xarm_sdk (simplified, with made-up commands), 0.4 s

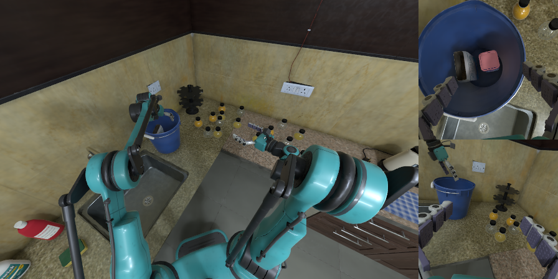R 517 -339 399, 89 44 -12, 44 -90 -1, 116. L 824 62 320, 46 -15 -87, -32 -95 0, 113. Camera 52 -24 917, 64 -19 -74, -28 -96 0
right.set_servo_cartesian([516.5, -339.4, 398.7, -175.6, -83.1, 21.6])
right.set_gripper_position(850)
left.set_servo_cartesian([824.2, 62.5, 319.9, 180.0, -29.0, -18.5])
left.set_gripper_position(827)

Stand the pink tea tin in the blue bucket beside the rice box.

right.set_servo_cartesian([515.7, -339.3, 398.9, -175.6, -83.0, 21.5])
left.set_servo_cartesian([768.8, 64.8, 357.8, 180.3, -39.6, -18.7])
left.set_gripper_position(849)
